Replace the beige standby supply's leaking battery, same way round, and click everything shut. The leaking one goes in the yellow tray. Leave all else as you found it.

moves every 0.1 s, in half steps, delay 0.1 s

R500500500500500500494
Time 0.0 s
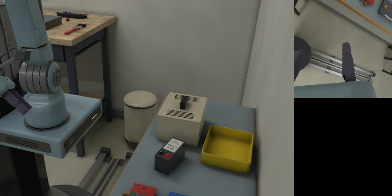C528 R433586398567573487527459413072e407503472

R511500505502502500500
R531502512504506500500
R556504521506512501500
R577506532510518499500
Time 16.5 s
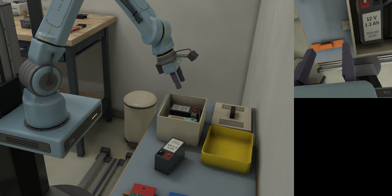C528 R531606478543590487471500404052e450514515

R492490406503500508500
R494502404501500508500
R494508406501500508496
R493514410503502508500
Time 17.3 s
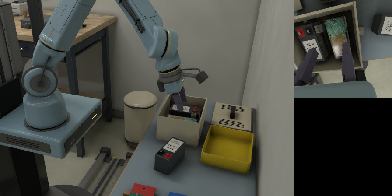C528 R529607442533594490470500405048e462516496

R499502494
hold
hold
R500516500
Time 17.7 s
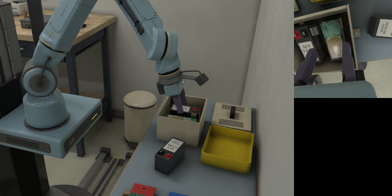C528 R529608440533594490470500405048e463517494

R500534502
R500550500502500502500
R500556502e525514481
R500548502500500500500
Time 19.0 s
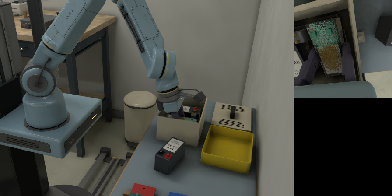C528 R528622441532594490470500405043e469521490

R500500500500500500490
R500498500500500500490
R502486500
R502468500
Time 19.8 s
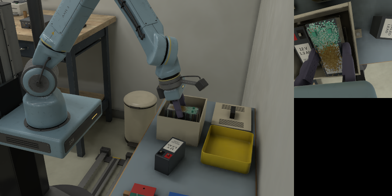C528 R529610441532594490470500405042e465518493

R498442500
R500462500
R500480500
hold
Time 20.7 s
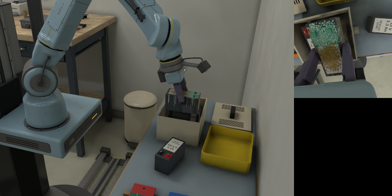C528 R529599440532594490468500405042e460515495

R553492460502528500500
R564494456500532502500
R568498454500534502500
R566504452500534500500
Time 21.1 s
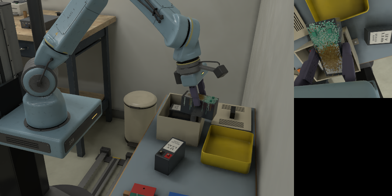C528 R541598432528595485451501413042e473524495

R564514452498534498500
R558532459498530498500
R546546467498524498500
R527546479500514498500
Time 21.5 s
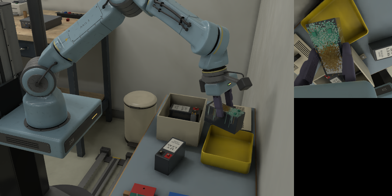C528 R555602423523595478431500428042e488539492

R509534491
R500516500
hold
hold
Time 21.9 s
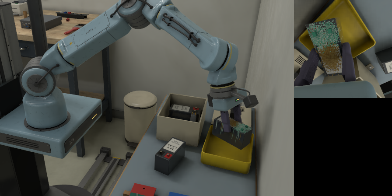C528 R559610420522595476426500432042e493545490

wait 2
R500496500
R500506500
R498524502498500498500
R498540502
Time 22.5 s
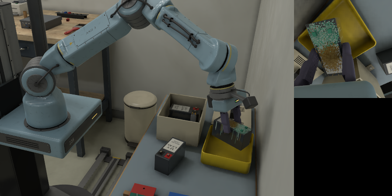C528 R559612420523595476427501432042e493546490

R500546504
R500540502
R500528502
R498512502
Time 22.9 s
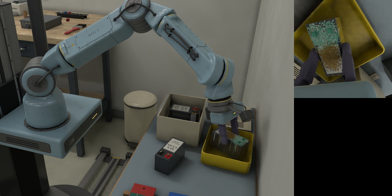C528 R559621420523594476427500432042e496549491

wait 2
R500500500
hold
R500504500500500502512
hold
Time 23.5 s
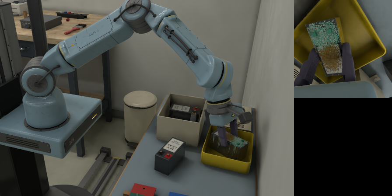C528 R559622420523594476427501432042e496549491

hold
R500500500
R498490500
R494476497500502500500
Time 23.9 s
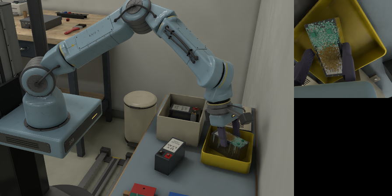C528 R559623420523594476427500432055e496550491

R482462496502512500500
R464452496506528501500
R448454496508542501500e497496528
R438466494508552503500e511522544
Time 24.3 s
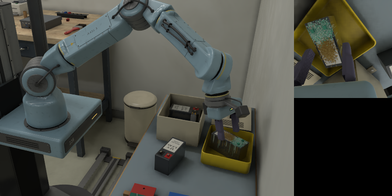C528 R555615420520595475420501440055e494546492

R436482496505556505500e522542547
R434486496505558505500e527554544
R434490496504558502500e532566538
R434494496502558502500e533574528
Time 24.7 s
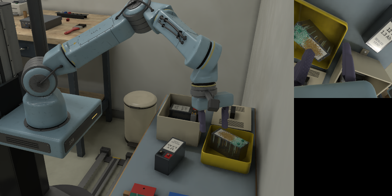C528 R540610418507596475403501477055e498554502

R432498496500558504500e532580522
R432500496498558504500e535596510
R434500496496556503504e534606502
R438500494494554503500e530604488
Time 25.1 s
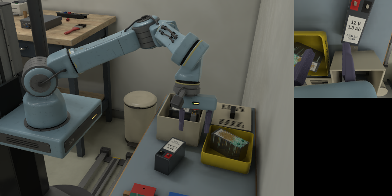C528 R526609417495597474402500520055e505571507

R446502495494546503500e523590481
R462502497496534503500e515566480
R478502499498520502500e508536485
R490500499e503514492
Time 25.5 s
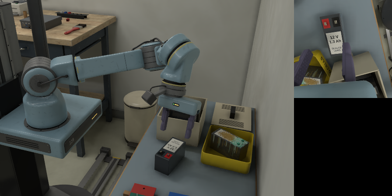C528 R515609417484595474414500552059e510590504

Re500500498
hold
R500500500
R500512498
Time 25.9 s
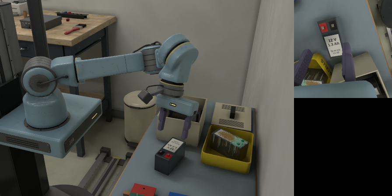C528 R513609416483595474416500555059e510592503

R500528498500500502500e505544493
R502546496500498502492e507576489
R504558497498498502500e504592484
R504556497498498500500e500584486
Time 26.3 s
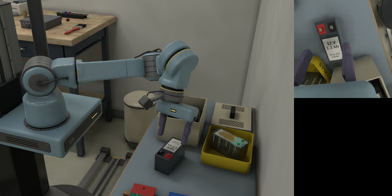C528 R514615416482595474416499554059e511601502

R507542495e498562486
R505520495e498532488
R502512498e499516496
hold
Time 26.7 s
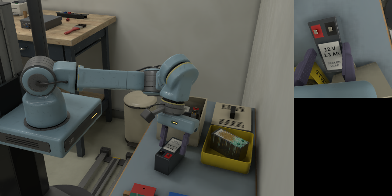C528 R515622416484595472415501553051e510613499

hold
R504502497500500500500
hold
hold
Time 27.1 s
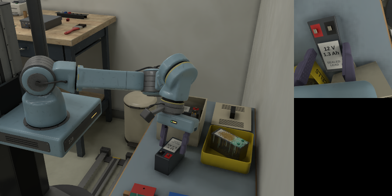C528 R515622416485595472415502553051e510613499

R502504496
hold
R504502499
Re501486506
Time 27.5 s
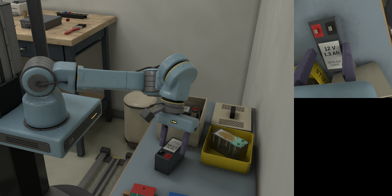C528 R515622416485595472415502553051e510613499

hold
R500500500e499510496
R500498500e499510494
R500490500e500492500
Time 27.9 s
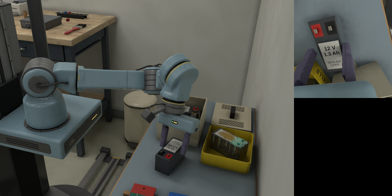C528 R515622416484595472415502553051e511612499

R500476500e500476500
R500460500e500460500
R500450500e500450500
R500450500e500450500
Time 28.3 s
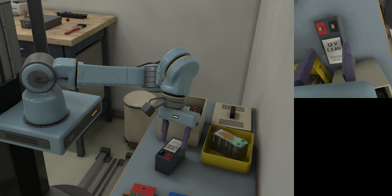C528 R515616416484595472415502553051e511607499

R500452500e500452500
R500454500e500454500
R500456500e500456500
R500456500e500458500
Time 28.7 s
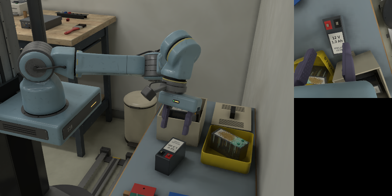C528 R515605416484595472415502553051e511597499

R500462500e500462500
R500474500e498472502
R500488500
hold
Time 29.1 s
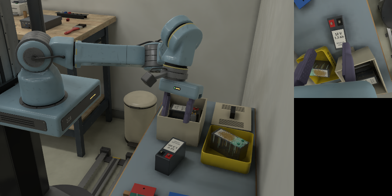C528 R515597416484595472415502553051e511588499

hold
R500498500
hold
R500500500500500500508
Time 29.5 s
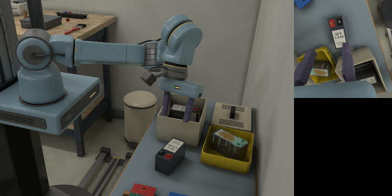C528 R515597416484595472415502553051e511588499

R500506500504500499500
R498516502511500495500
R496528501517500490500
R496536501522500487500
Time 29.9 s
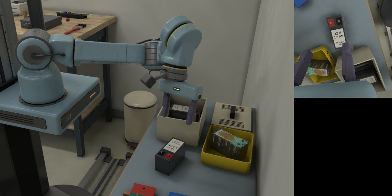C528 R515599416486596476415501553059e511587499

R496540503526500485500
R496540503526500485500
R496530501520500488500
R498520502513500492500
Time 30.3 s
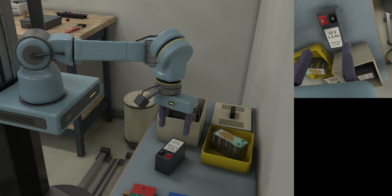C528 R514607416496600494415500553059e511582496

R498510502509500495500
hold
hold
R500500500
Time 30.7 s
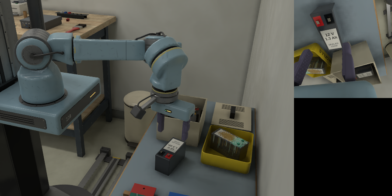C528 R514610417500600501415500553059e511580494

R500502500
R500516498
R502534498500500502492
R504550497
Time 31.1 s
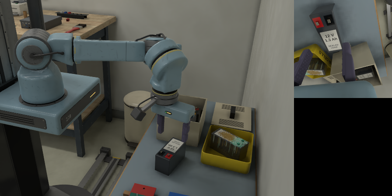C528 R514612416500600500415500553059e511581494

R504556497
R505548495
R507534495
R504518499
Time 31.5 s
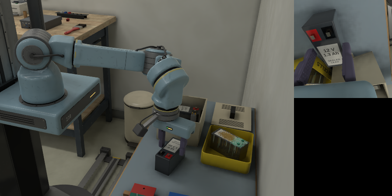C528 R515623416499600500415499553051e511592493

hold
R502502500500500500460
R500500500500500500460
R500500500500500500460
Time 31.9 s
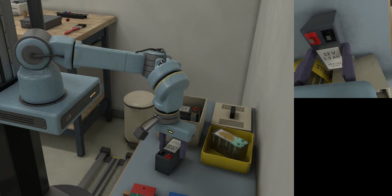C528 R515624416499600500415499553046e510594493

R500500500500500500490
R500500500500500500490
R500500500500500500490
R500494500
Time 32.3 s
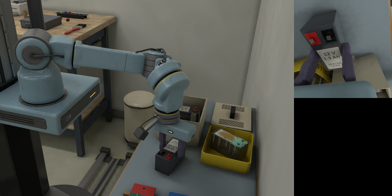C528 R515624416499600500415499553042e510594493

R500480500
R500466500
R502462500498500498500
R500468500
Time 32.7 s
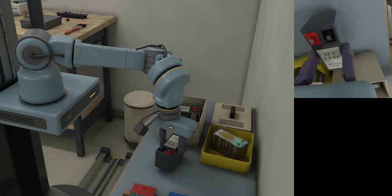C528 R515620416499600501415499553042e511590493

R500480500
hold
hold
R500476500
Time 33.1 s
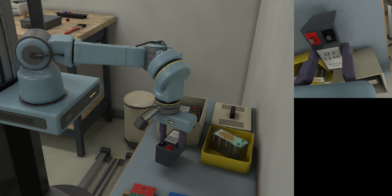C528 R515617415499600500415499553042e511587493

R500454500500498498500
R503438504498490498500
R507432511498478500500
R511442522500458500500
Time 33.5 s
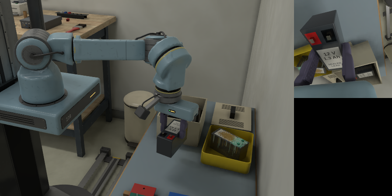C528 R516608416499600500413500549042e511580494

R513458528500442498500
R516472532500434498500
R518478532500432498500e492460535
R518484532500432498500e490462535
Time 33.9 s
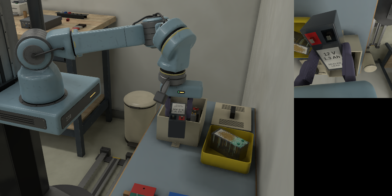C528 R519600422500600500400500507042e510566500

R518490532500432500500
R516492532500432500500
R516492532500432498500
R516492532500432498500
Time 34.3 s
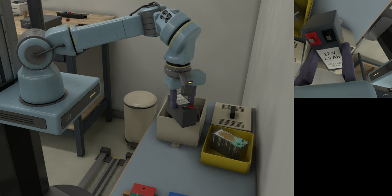C528 R522598429500600499410500456042e508558507

R516492534500430498500
R518496532500432498500
R516500532500434500500
R515510528500444500500e492488519
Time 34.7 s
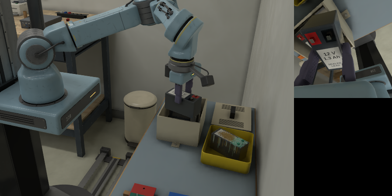C528 R526598436501600499444500417042e504550514

R511520522500454500500e496500518
R505542511500474500500
R500560504502492500500
R500558502
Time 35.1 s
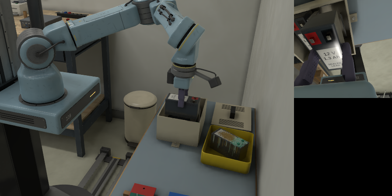C528 R528605440501600499469499405042e503550518

R500542500
R500520500500500498500
hold
R498496502
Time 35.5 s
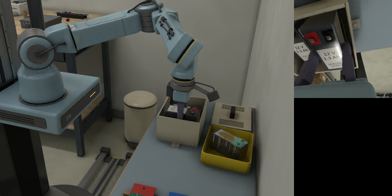C528 R528614440501600499469499405042e505557518

hold
R500500500
R500512502502498500500
R498526504502496502500
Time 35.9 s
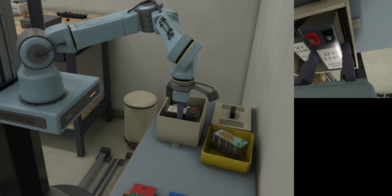C528 R528614440501600499470499405042e505557518

R498530502
R500528502
R500522500
R498518500
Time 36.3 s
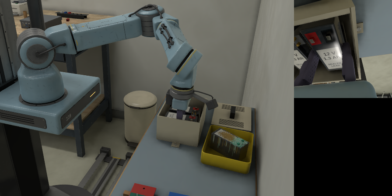C528 R528621441500600499471500404042e506561519

R500508500500500500500
hold
hold
R500504500500500500510
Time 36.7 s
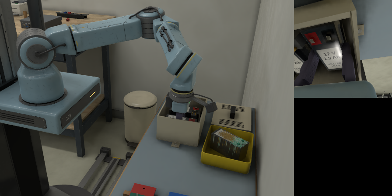C528 R528623441500600499471499404042e506563519

R500504500500500500505
hold
hold
R498490500
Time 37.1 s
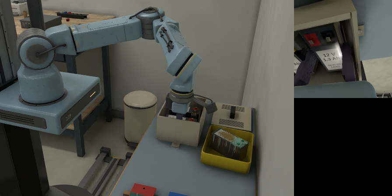C528 R528623441500600499471499404048e506564519

R498474498
R500460498
R500452502e494472503
R501456520499500494500e487476525
